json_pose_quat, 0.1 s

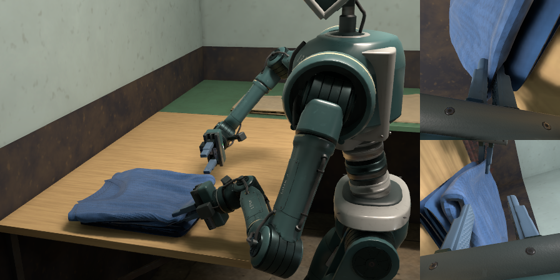R 425 -147 909, 0 99 -14, 11 13 99, 45. L 425 105 856, 90 0 -44, -44 2 -90, 8. Base. Camera -21 1254 1489, 28 -90 -33, -96 -28 -3
{"right": {"position": [0.425, -0.147, 0.909], "rotation": [0.033, -0.041, -0.753, -0.656], "gripper": 0.045}, "left": {"position": [0.425, 0.105, 0.856], "rotation": [0.378, -0.593, 0.606, -0.372], "gripper": 0.008}, "base": [0.000, 0.000, 0.000]}

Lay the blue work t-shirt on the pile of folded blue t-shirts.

{"right": {"position": [0.426, -0.147, 0.915], "rotation": [0.033, -0.042, -0.752, -0.657], "gripper": 0.056}, "left": {"position": [0.425, 0.106, 0.856], "gripper": 0.006}}
